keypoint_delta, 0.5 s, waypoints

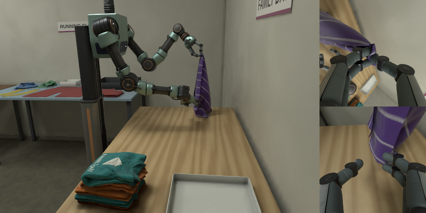R 196 456 1603, 30 53 79, 95 -11 -29, 36, tips 0 -27 146, 12 26 147, -12 26 147. L 272 136 1703, 60 69 -41, 59 -73 -36, 0, tips 0 3 141, 12 -7 144, -12 -7 144. Base. Camera 565, -1 28 96, 100 3 0

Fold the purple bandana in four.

R505501498493501500502501499t500499500i500499500m500500500 L500500500t500486492i500513494m500513493
